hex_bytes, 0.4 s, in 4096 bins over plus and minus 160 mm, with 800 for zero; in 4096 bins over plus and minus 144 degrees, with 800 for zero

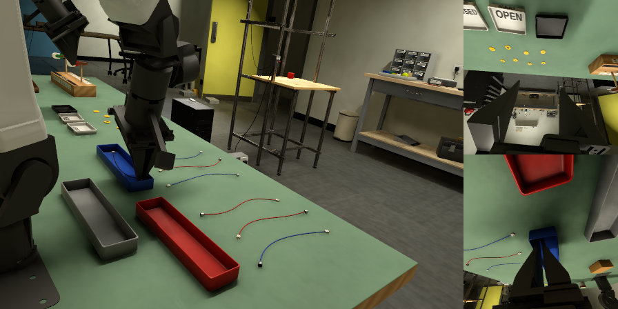R -124 250 536, -20 94 28, -81 0 -59, 5. L -426 116 931, 48 78 40, -55 -9 83, 75. Camera 270, 5 33 94, 99 -14 0

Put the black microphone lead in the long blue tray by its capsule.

80F8247FE7F7805800BB6800800800800800800000
